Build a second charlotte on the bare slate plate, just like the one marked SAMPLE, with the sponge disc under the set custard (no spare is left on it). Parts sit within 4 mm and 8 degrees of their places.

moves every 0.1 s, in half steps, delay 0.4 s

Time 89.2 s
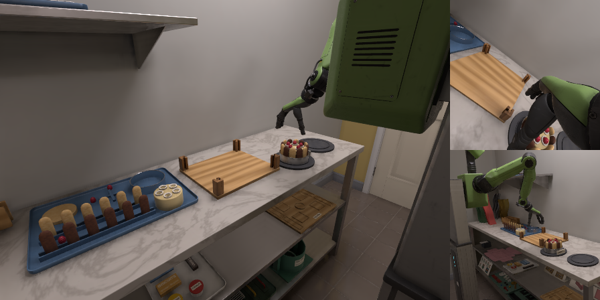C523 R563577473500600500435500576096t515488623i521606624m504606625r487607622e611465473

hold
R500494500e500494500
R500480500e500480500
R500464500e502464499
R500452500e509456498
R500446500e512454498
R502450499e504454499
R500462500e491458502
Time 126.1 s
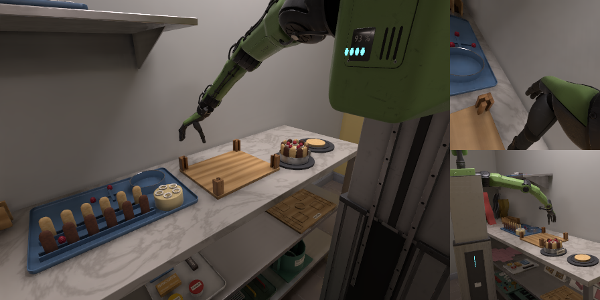C523 R457598504500600500406500533096t515488623i521606624m504607625r487607622e518505455

R471500464498482504500t500517502i500484502m500489500r500489500
R458502444498472504500t500518501i500484501m500488500r500489500
R450502428498464507500t500515500i500487500m500488500r500489500
R445502416498460510500t500512500i500489500m500488500r500489500
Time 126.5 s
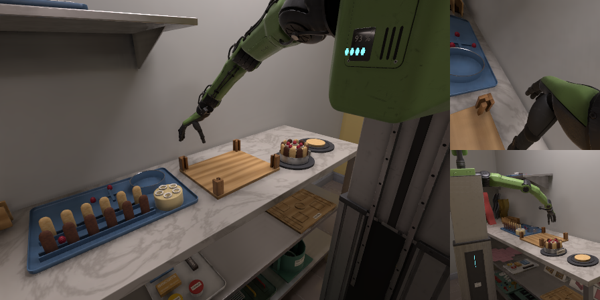C523 R457598504500600500405500532096t515488623i521606624m504607625r487607622e517505454

R445500408497458512500t500514500i500488500m500488500r500489500
R445498403498456514500t500515500i500488500m500488500r500489500
R451496403500458516500t500512500i500488500m500488500r500488500
R461496416500464516500t500509500i500489500m500488500r500488500
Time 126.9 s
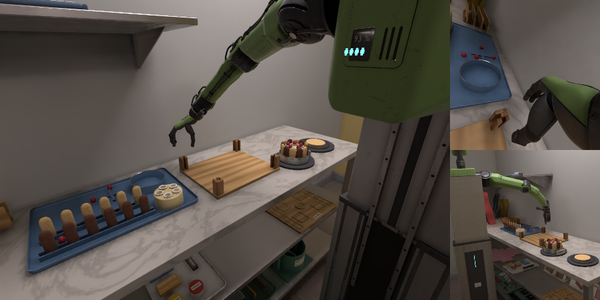C523 R447598491496600498401496510068t515507624i521588625m504593625r487594622e516506454

R471496431500470516500t500501500i500495500m500488500r500488500
R483496453499480511500t500501500i500495500m500495500r500494500
R489498470501488507500t500502500i500498500m500495500r500494500
R494498487i500497500m500501500
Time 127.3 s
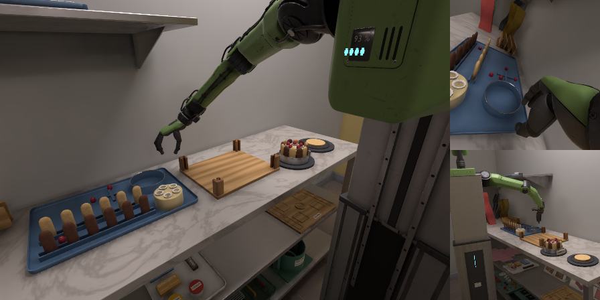C523 R436598471487599495403486480038t515523624i521573625m504578625r488579622e514507453

Rt500501500i500499500m500497500
Rt500502500i500498500m500499500
Rt501506498i500496499m500497499
R502500499t500501500i500501500m500499500
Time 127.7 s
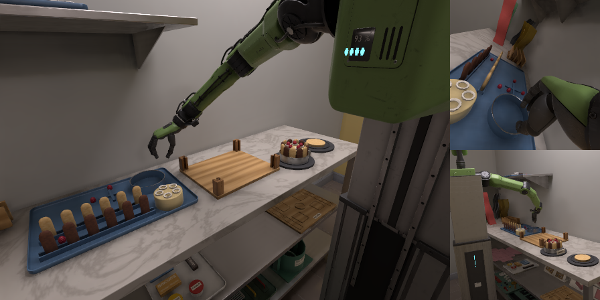C523 R432597462480598493408479467028t515525624i521567625m504569625r488569622e513509452

R502504499500502500500i500502500
R502510496500506500500
R503518495500510500500
R505524493500512500500t500499500
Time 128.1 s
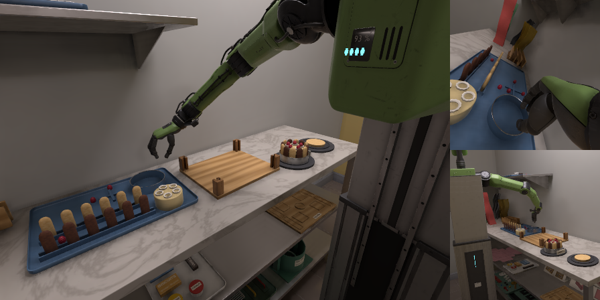C523 R432597461480598493408479467021t515529624i521564625m504567625r488568622e513509452

R504524492500514500500
R504522492500512500500
R502516493500508500500
R502510496500506500500
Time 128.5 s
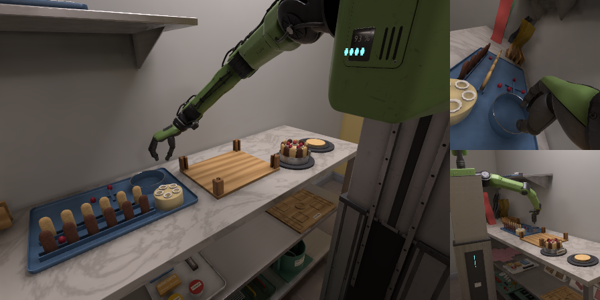C523 R433600461480598494406479472025t515527624i521567625m504567625r488568622e514511452

hold
hold
hold
R500504500
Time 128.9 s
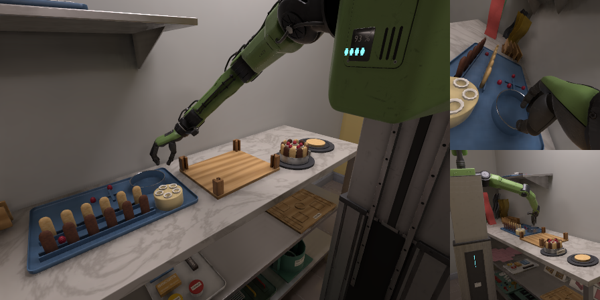C523 R433604459480598496404479479025t515527624i521567625m504567625r488568622e517514451

R500516500e500518500
R500534500e502536499
R500548500e502550499
R498554501e503556498
R497554500e505556496
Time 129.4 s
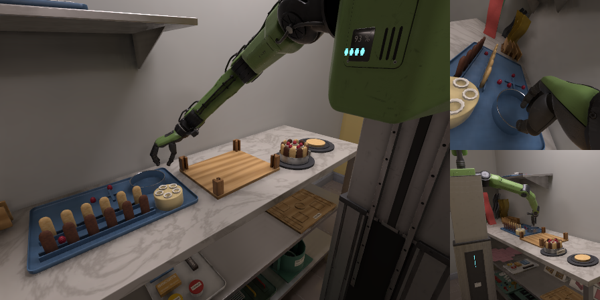C523 R433605459480598496404479480025t515527624i521567625m504567625r488568622e517515451

R497548500e502550499
R497536500e496536501
R497520500
hold
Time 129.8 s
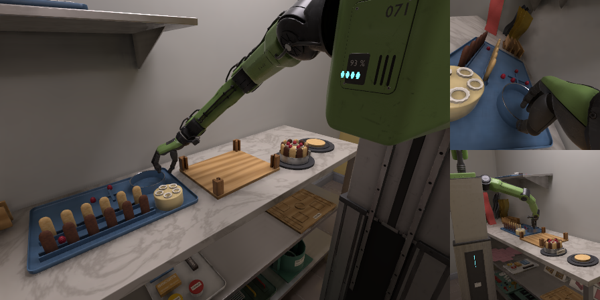C523 R434614459479598496404479480025t515527624i521567625m504567625r488568622e517524451

hold
Rt500501500i500499500m500498500r500498500
Rt500505500i500495500m500495500r500494500
Rm500495500
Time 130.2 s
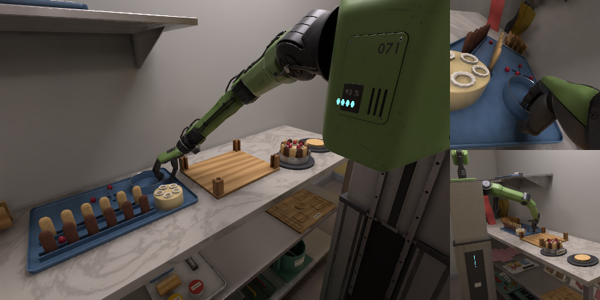C523 R433622459480598496404479480025t515527624i521567625m504567625r488568622e517532451

R500500500t500504500i500495500m500495500r500494500
Rt500504500i500495500m500495500
Rt500504500i500495500m500495500r500499499
Rt500504500i500495500m500495500r500500499
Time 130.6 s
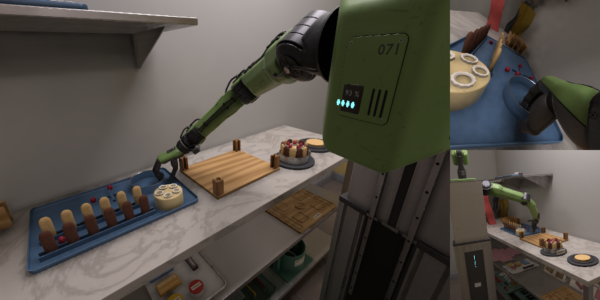C523 R433622459480598496404479480023t515528624i521566625m504565625r488566622e517532451

Rt500504500i500495500m500495500
Rt500504500i500495500m500495500
Rt500504500i500494500m500499500
Rt500504500
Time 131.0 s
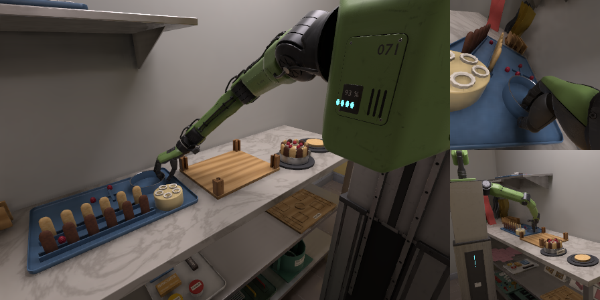C523 R433622459480598496404479480011t515533624i521559626m504559625r487562622e517532451

Rt500501500i499497499m500498499
Rt501514494i499490495m500493497r500498500
Rt503526488i498483492m500489495r500497499
Rt504533482i498480490m501489494r501496499
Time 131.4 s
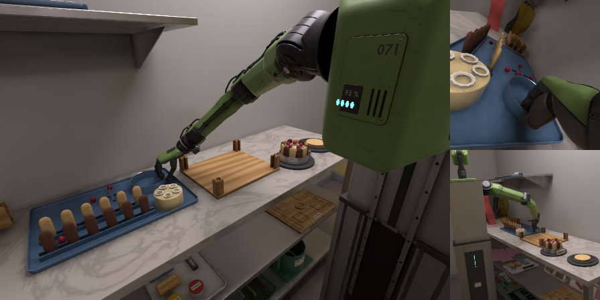C523 R433622459480598496404479480002t515538624i521554626m504555626r487562621e517532451

Rt505532483r501496499
R500494500i500480490e502496499
R500482500m500489495e502484499
R500468500r500496499e502470499
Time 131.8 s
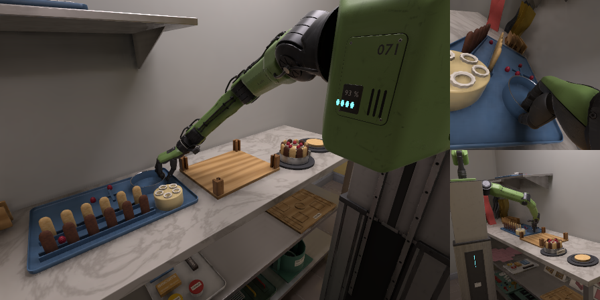C523 R433622459480598496404480480000t515539624i521552625m504553625r487561621e517532451

R502454499e498456501
R502444499e494446502
R502444499t504530484i499477489e496448501
R502448499e498452501
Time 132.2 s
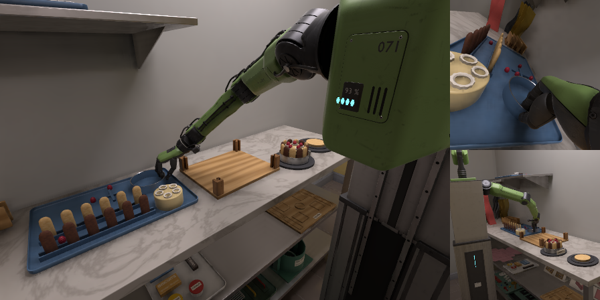C523 R433620459480598496404479480000t515541623i520552625m505553625r488560621e517530451

R502450499e500456500
R502452499e500456500
R503450498e500456500
R503452498e500458500
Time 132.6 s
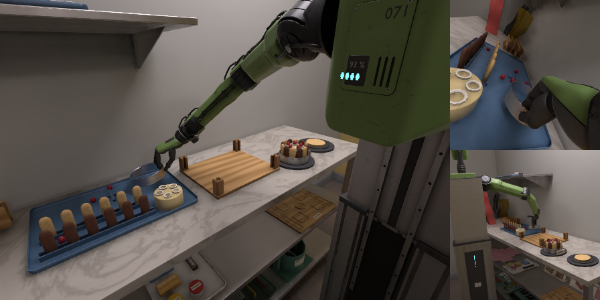C523 R433610460481598495404480479000t516541623i520554626m504552625r488558621e516520452

R502454499501502504500t503529485e502458499
R502462499e506466498
R502472499e506476498
Re502490499
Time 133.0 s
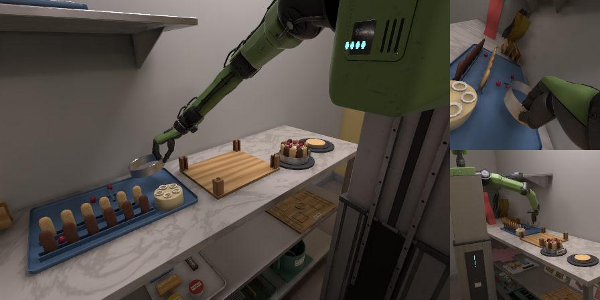C523 R433600460481598495404481479000t516541623i521554626m504552625r488558621e516510452

hold
hold
hold
hold
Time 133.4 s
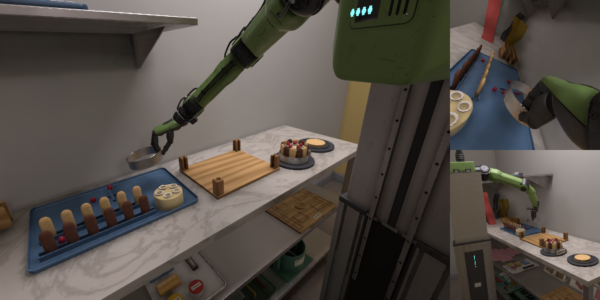C523 R433592459480598496404479480000t516541623i521554626m504552625r488558621e517502451

B499500499
B494500492
B485500480
B474501468
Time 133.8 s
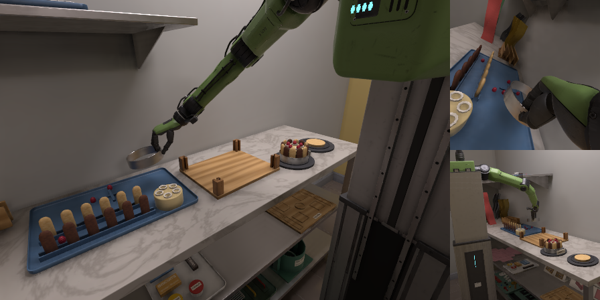C523 R433592459480598496404479480000t516541623i521554626m504552625r488558621e517502451

R509498505 B464501459
R509496505 B457501451
B451502442
R502496499 B446502433
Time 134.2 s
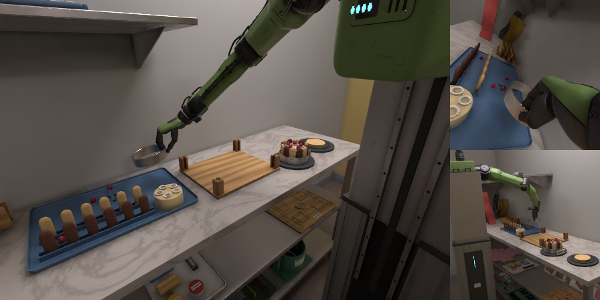C523 R439592465480598497403480484000t516541623i521554626m504552625r488558621e524502455

R503498500 B444503429
Rt502528485 B444503427
B446503428
B450502434
